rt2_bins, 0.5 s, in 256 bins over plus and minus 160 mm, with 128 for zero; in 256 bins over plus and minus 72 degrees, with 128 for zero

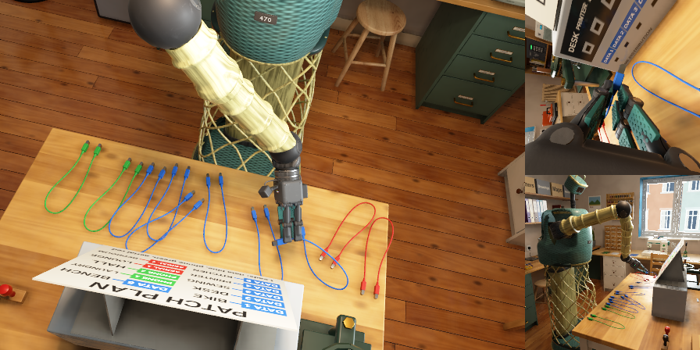R 664 192 147, 76 29 -58, -51 -28 -81, 11. Base. Camera 1090 76 1146, -50 1 -86, -19 98 12

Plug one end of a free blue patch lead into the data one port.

0 141 116 134 143 105 173 254 128 128 128
